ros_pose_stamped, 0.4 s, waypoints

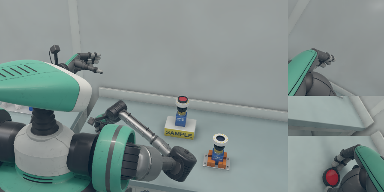R 479 -16 23, -1 -1 -100, 71 70 -1, 42, tips 15 18 125, 24 75 126, 6 75 126, -10 40 66, -21 39 59. L 483 -13 374, 38 -90 -20, -92 -38 -1, 96, tips 15 12 123, 21 -106 124, 4 -106 125, -13 -107 122, -28 -104 102. Base. Camera -754 -450 1126, 81 17 -57, 21 -98 1
right_pose: {position: {x: 0.4793, y: -0.0162, z: 0.0228}, orientation: {x: -0.385, y: -0.923, z: 0.005, w: 0.001}}
right_gripper: {position: 0.0425}
right_thumb: {thumb_x: 0.0153, thumb_y: 0.0175, thumb_z: 0.1247}
right_index: {index_x: 0.0235, index_y: 0.0753, index_z: 0.1257}
right_middle: {middle_x: 0.0063, middle_y: 0.0747, middle_z: 0.1256}
right_ring: {ring_x: -0.0096, ring_y: 0.0402, ring_z: 0.0659}
right_little: {little_x: -0.0211, little_y: 0.0392, little_z: 0.0594}
left_pose: {position: {x: 0.4830, y: -0.0132, z: 0.3740}, orientation: {x: 0.644, y: -0.432, z: 0.526, w: 0.349}}
left_gripper: {position: 0.0960}
left_thumb: {thumb_x: 0.0150, thumb_y: 0.0120, thumb_z: 0.1231}
left_index: {index_x: 0.0211, index_y: -0.1056, index_z: 0.1242}
left_middle: {middle_x: 0.0040, middle_y: -0.1062, middle_z: 0.1253}
left_ring: {ring_x: -0.0126, ring_y: -0.1069, ring_z: 0.1215}
left_little: {little_x: -0.0281, little_y: -0.1044, little_z: 0.1022}
base: {forward: 0.0000, left: 0.0000, turn_left: 0.000}

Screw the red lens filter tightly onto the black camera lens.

right_pose: {position: {x: 0.4793, y: -0.0162, z: 0.0168}, orientation: {x: -0.385, y: -0.923, z: 0.005, w: 0.001}}
right_gripper: {position: 0.0230}
right_thumb: {thumb_x: 0.0152, thumb_y: 0.0249, thumb_z: 0.1237}
right_index: {index_x: 0.0236, index_y: 0.0705, index_z: 0.1254}
right_middle: {middle_x: 0.0063, middle_y: 0.0721, middle_z: 0.1257}
right_ring: {ring_x: -0.0096, ring_y: 0.0402, ring_z: 0.0660}
right_little: {little_x: -0.0209, little_y: 0.0392, little_z: 0.0594}
left_pose: {position: {x: 0.4820, y: -0.0136, z: 0.3747}, orientation: {x: 0.644, y: -0.431, z: 0.527, w: 0.349}}
base: {forward: 0.0000, left: 0.0001, turn_left: 0.001}
